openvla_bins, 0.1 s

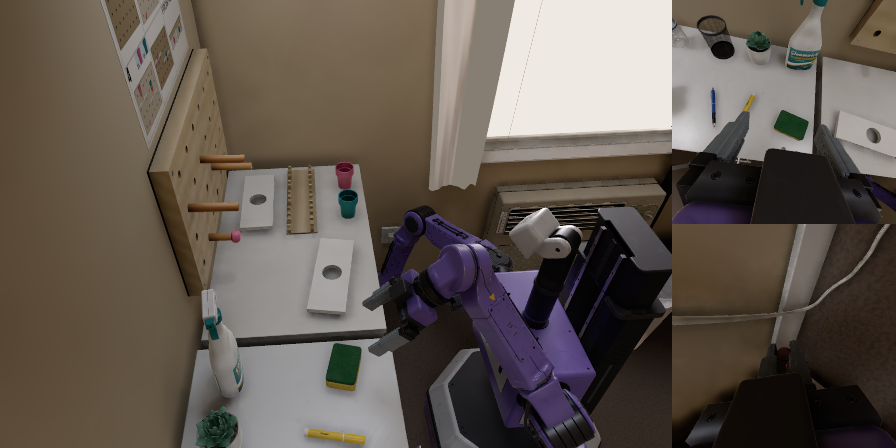R 170 259 2097, -11 16 98, 47 88 -9, 18. L 73 191 938, -69 56 45, -6 -67 74, 94. Base. Camera 1723, -2 -74 -67

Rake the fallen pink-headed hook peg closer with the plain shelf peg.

128 128 128 128 128 128 0 128 128 128 128 128 128 255 128 128 128
